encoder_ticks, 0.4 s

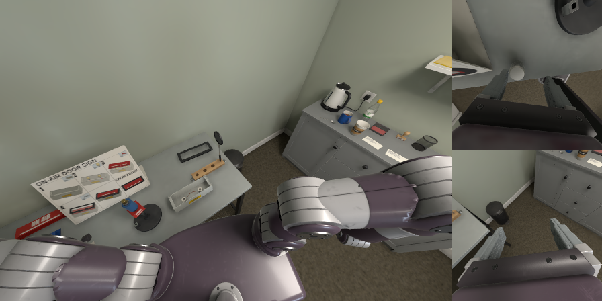R joints 109 0 46 128 96 49 -1, 143 -461 313, 67 -38 -64, -41 -91 10, 94. L joints 71 44 31 106 52 4 60, 168 459 108, 3 -7 -100, 5 -100 8, 74. Torso joints 857. Base. Camera 12 -18 926, 59 -16 -79, -27 -96 0
3290,2052,2576,3504,3138,2607,2039,94,2852,2545,2403,3252,2645,2094,2727,74,857,0,0,2048

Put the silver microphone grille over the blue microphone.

3290,2051,2576,3504,3139,2607,2039,94,2861,2472,2588,3126,2677,2048,2701,74,857,0,0,2048
